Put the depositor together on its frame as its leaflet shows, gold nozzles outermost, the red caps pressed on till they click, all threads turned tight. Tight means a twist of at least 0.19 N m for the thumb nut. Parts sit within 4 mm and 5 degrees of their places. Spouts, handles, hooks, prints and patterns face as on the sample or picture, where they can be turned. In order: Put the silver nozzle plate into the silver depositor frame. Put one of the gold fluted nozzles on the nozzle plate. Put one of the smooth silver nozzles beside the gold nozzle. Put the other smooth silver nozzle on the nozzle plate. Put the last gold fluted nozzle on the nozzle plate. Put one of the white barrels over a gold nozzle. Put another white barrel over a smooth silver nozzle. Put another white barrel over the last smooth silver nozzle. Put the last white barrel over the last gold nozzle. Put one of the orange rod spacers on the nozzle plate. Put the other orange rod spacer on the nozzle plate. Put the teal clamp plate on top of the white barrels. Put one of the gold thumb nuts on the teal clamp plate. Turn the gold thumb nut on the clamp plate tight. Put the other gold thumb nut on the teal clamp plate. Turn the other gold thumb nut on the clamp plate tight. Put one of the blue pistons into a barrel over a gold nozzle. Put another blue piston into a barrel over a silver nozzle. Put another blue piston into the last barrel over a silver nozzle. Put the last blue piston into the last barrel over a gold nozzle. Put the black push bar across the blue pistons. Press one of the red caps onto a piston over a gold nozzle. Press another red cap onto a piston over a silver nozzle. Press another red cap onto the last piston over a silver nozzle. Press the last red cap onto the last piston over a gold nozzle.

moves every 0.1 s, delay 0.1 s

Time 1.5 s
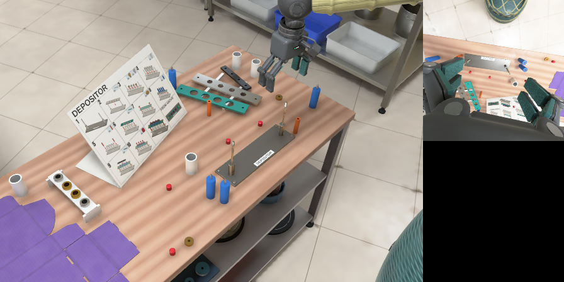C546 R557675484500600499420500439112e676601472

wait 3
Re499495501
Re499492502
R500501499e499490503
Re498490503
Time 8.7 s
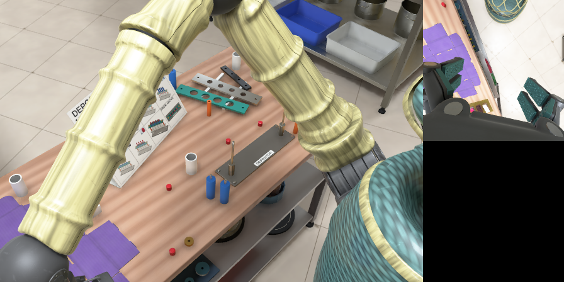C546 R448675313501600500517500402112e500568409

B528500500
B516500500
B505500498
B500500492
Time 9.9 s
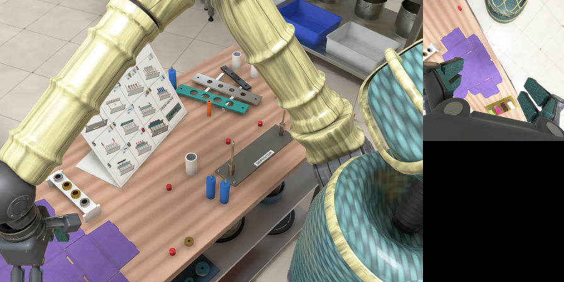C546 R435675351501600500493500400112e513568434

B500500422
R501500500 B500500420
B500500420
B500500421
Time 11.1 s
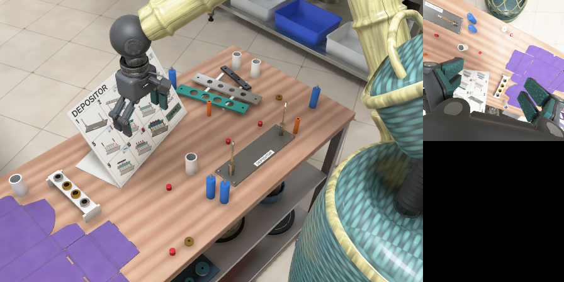C546 R469675447500600499436499423112e579568468

B500500482
R499500498
R498500498
hold
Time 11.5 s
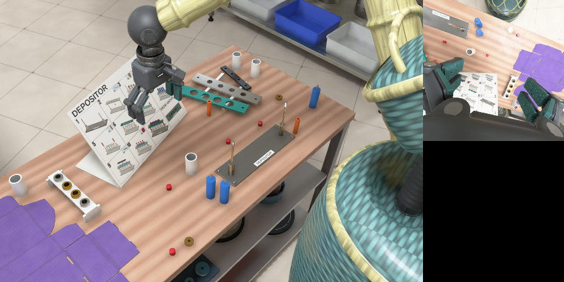C546 R473675452500600499433500426112e582568469

hold
hold
R502499505500500500460
R504500512500499500460
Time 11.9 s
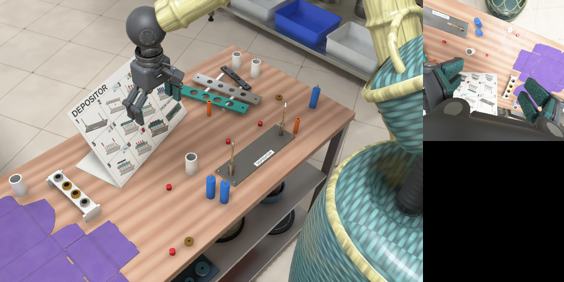C546 R473675452500600499433500426112e582568469

R509507525500499500460
R513516536500499500477e512510521
R515522542500498500500e513514526
R516525544500498500500e514515526
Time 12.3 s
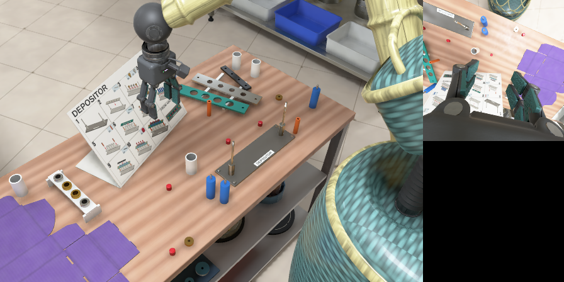C546 R477679464500600499434500425066e587572477

R517526543500498500500e513515524
R516526543501498500500e513516523
R516526544501498500500
R516526544500498500500
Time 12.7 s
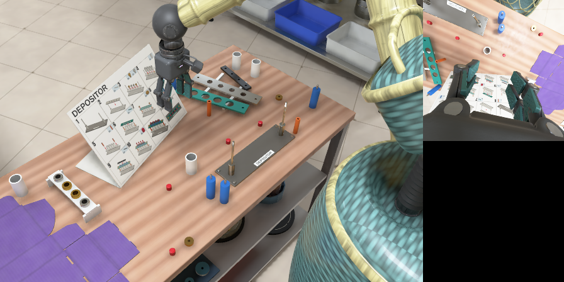C546 R484691483500600499436499423066e593579487

R516526544500498500500
R516527543501498500500e511519522
R516527543501498500500e511521522
R516527543501498500500e511520520
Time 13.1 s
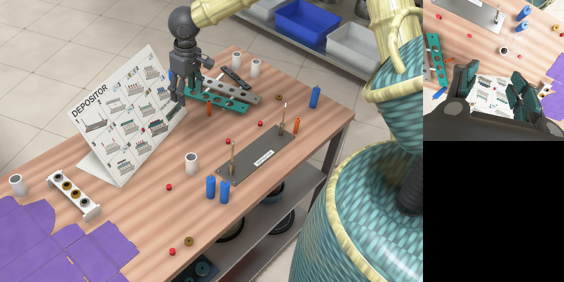C546 R492702502500600499439499421066e598588497

R516527543501498500500e510520519
R515526543501498500500e509521519
R515527543500498500500
R516528544500498500500
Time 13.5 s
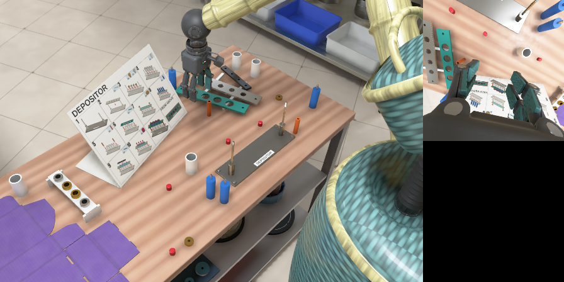C546 R499714521500600499441499419066e603598506

R516527543501498500500e509523516
R516526542501498500500
R516526543501498500500
R515526543501498500500
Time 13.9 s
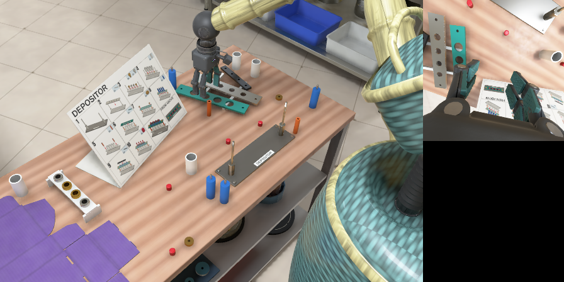C546 R506726541500600499444499417066e606608513

R516527542e507526515
R516527542500498500500
R516527543
R515527543501498501500
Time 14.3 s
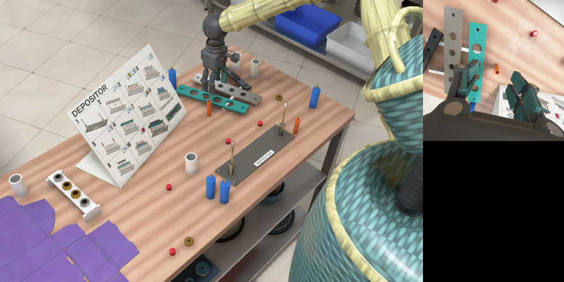C546 R513738560500600499446499416066e608620519

R515526543501498501500e504528511
R516526542501498500500e502530511
R515526540501498500500e499530510
R512524536501498500500
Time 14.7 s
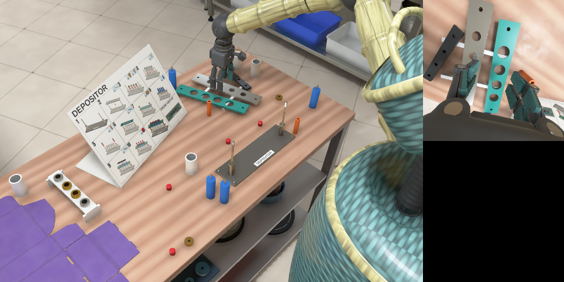C546 R520750578500600499449499414066e608633524

R509518526
R505511515
R502504506
hold
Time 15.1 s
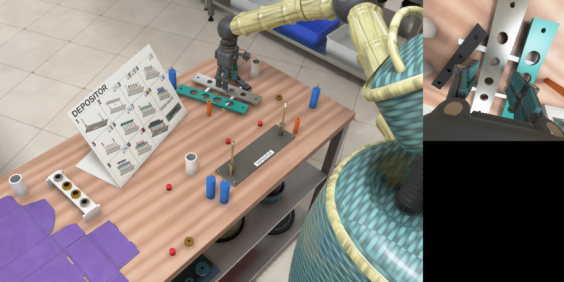C546 R524758588500600499450499413066e607639525

hold
hold
hold
hold
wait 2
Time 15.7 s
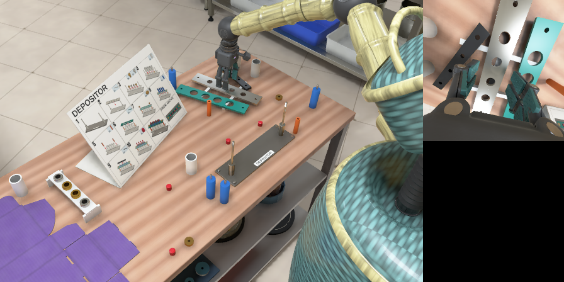C546 R524757589500600500450499413066e607639525

hold
R500504499
R500509499500499500500
R499513499
R499514500
R500511500
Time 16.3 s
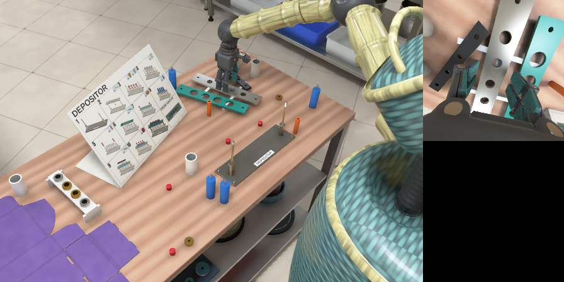C546 R524762588500600499451499413066e605642526

R500507499
hold
hold
R499500499501500500460
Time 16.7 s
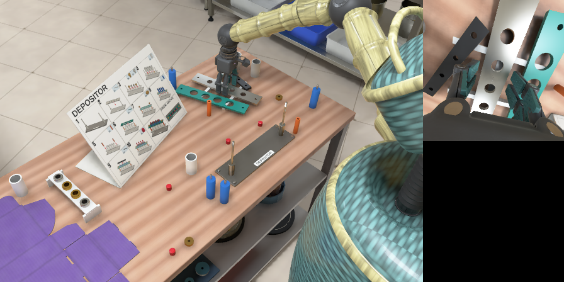C546 R524765589500600499451499413066e605643526

R500500499501500500460
R500499499500500500460
R500499499500500500460
R500499500500500500490
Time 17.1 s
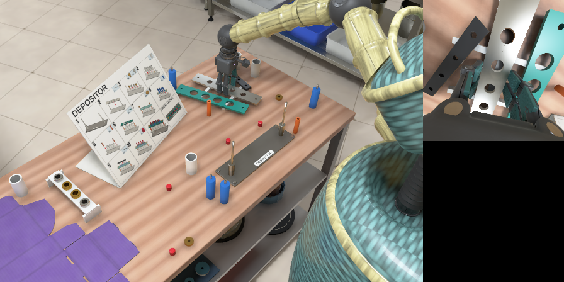C546 R524765588500600500451500413052e605643526

R500499500500500500490
R500499499500500500490
hold
R499499499
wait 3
R500490499e506497500
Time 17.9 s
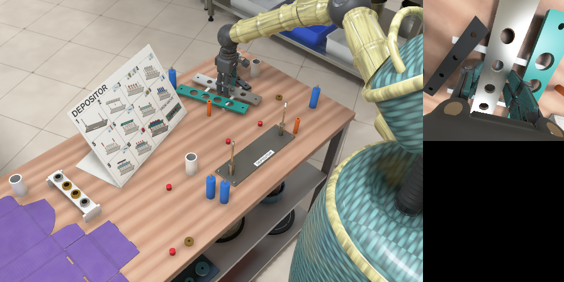C546 R524765589500600500451500413052e605643526

R500481499
R501473496500499500500
R503469490500496500500
R506469478500491500500
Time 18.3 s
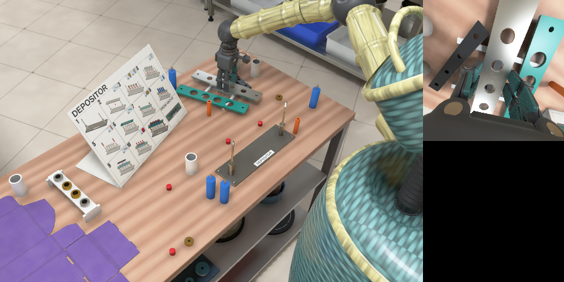C546 R524757588500600500452500412052e609637525

R510472466500486500500e527475496
R513474459500482499500e532476495
R514475457499481499500
R513476456499481499500
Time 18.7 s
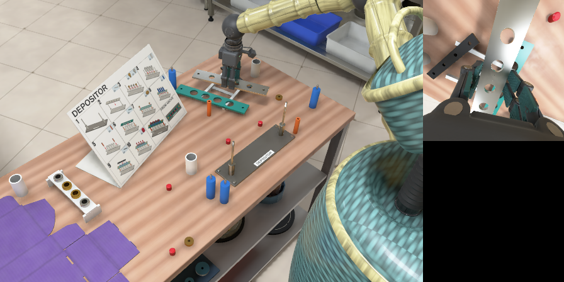C546 R529745573500600501473501404052e622626522

R513477456499481500500
R513477456499481500500e531485493
R513477455499481499500e530488493
R513478456499481499500
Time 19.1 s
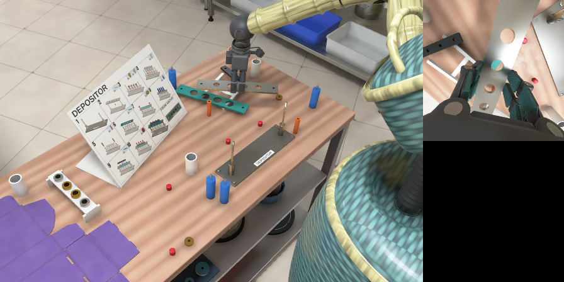C546 R534736554499600500501500400052e635618518

R513478456499481499500
R513479456500481500500
R512479456500481500500e526492492
R513481457499481499500e525497494
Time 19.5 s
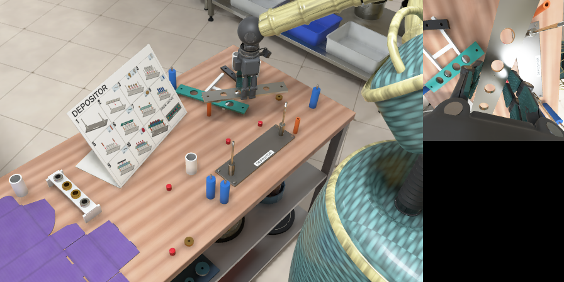C546 R540727535499600501529501404052e647613514

R513483457499481499500e523497494
R512485457499481500500e521497493
R512487456499482500500e518498494
R512493458500483499500e514500496
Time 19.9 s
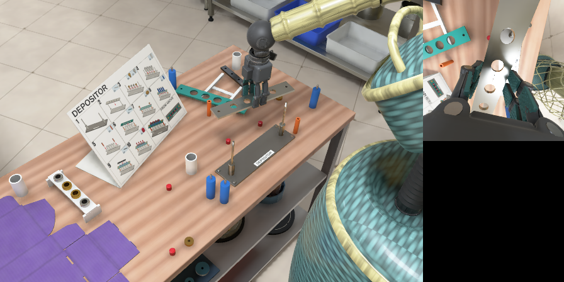C546 R545720517499600500555501417052e656612511

R511500463500484499500
R507508475499489500500
R504512487499494500500
R502509495
